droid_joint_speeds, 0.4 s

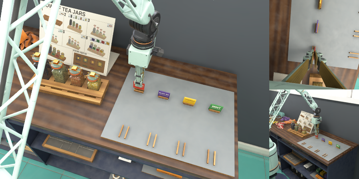R joints 19 30 113 0 37 -108, 677 -218 904, 0 0 -100, -100 0 0, 3. Torso joints 22. Base. Camera 50 -351 1656, 60 15 -78, 29 -96 4

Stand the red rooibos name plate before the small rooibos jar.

[-0.08, -0.26, 0.31, 0.07, -0.03, -0.01, 1.00, 0.000, 0.000, 0.000, 0.000]
